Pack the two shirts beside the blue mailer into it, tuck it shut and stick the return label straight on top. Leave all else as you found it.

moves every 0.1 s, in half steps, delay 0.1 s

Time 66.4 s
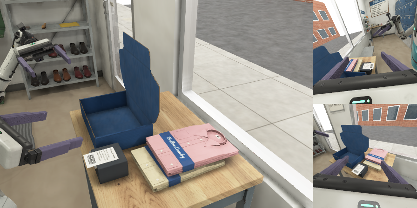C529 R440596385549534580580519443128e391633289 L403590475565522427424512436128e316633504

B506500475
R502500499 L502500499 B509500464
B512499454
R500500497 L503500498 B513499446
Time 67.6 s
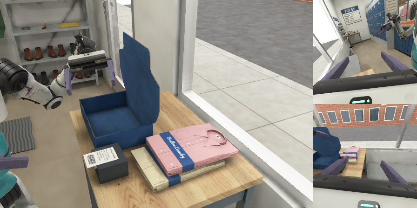C529 R441596325584534543538519410128e348633269 L456590421518522404402512485128e397633492

B517498430
B515499436
B513500444
B511500453
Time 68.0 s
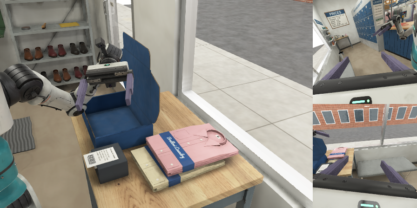C529 R433596305590534526520519404128e331633268 L466590396498522402401512505128e422633477

B509500462
L498498501 B507499471
B505500482
L500500503
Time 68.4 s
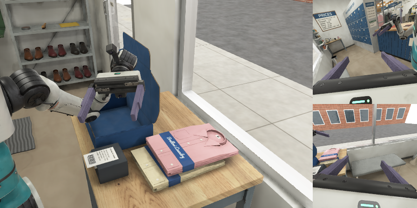C529 R428596296592534518511519402128e323633269 L469590384490522403402512513128e433633468

R502500503 B501500502
B501500510
B502500517
B503500523
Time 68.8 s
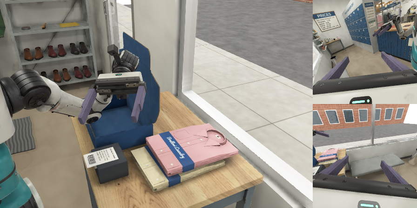C529 R430596298592534520514519403128e327633268 L470590386492522403401512511128e431633470

L500500503 B504500529
B505500536
B506500542
R503500500 B507500548
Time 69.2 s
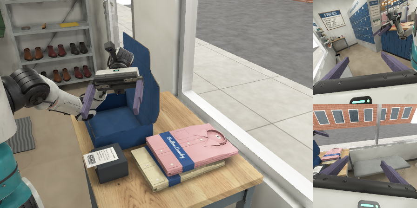C529 R439596303590534528522519404128e341633263 L470590395501522402401512502128e422633476

B508500553
B509501558
B509501563
L501500502 B509501568
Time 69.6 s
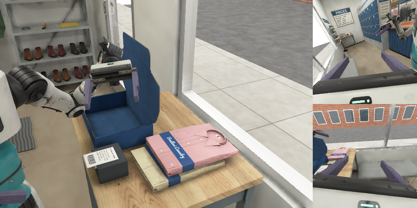C529 R453596315584534542538519409128e364633260 L468590411517522404402512485128e408633483

B510500572
B511500575
R500500500 L500500500500498500500 B511501577
B511501580
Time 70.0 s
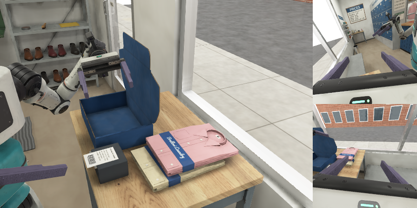C529 R469596335572535560557519420128e395633261 L462590432538522410408512464128e386633488

B511501582
B512501583
R500500500 B512501583
B512501584
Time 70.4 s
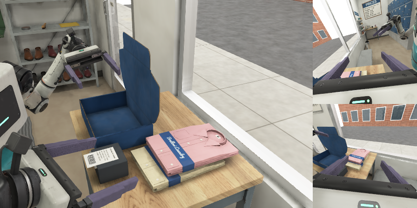C529 R480596361555535576575519437128e428633271 L450590453560522423420512441128e362634488

B512501584
B511501583
B511501581
B511501578
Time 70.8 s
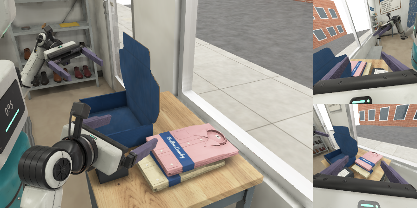C529 R485596389534535587589519458128e457633289 L432590471577522440437512423128e339634483

B511501576
B510500573
B510500570
B509501565
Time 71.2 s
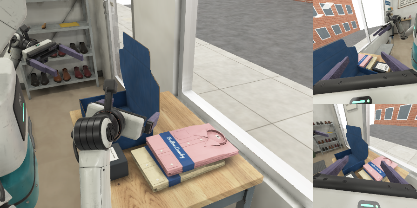C529 R483596415514535593596519479128e478633310 L413590482589522460457512411128e320634473

B509501561
B508500556
L502500499 B507500551
B506500545
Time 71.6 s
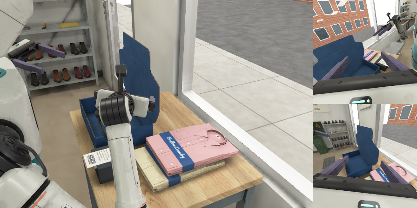C529 R477596436495535594598519498128e491633330 L395590488595522478475512404128e307634462

L500500500500502500500 B506500539
R502500499 B505500533
L502500499 B504500526
L502500499 B502500519
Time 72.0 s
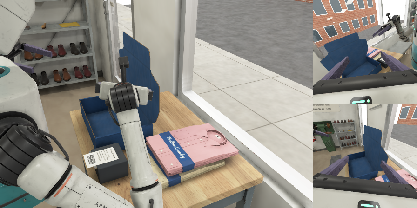C529 R473596446486535593598519508128e497633342 L386590490597522486484512402128e301633456

B501500513
R500500497 B501500507
hold
hold
